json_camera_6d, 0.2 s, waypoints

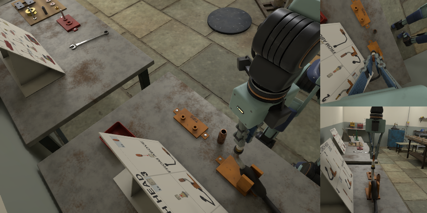R 199 73 521, 10 58 81, 88 -43 19, 10. Camera 699, -8 -57 -82
{"arm": {"position": [0.199, 0.073, 0.521], "rotation": [-0.455, -0.698, 0.552, 0.885, -0.425, 0.192], "gripper": 0.010}}

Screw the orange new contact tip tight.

{"arm": {"position": [0.201, 0.073, 0.522], "rotation": [0.002, -0.820, 0.573, 0.995, -0.057, -0.085], "gripper": 0.000}}
